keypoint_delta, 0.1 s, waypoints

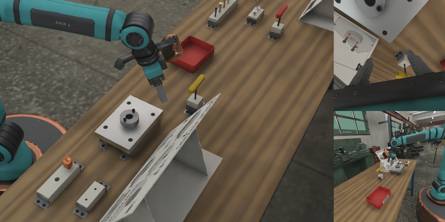R -6 895 918, 27 96 -6, -28 14 95, 77. Camera 1041, 1 73 68, 100 -2 0

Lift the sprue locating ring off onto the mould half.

R438509480499493487554486496
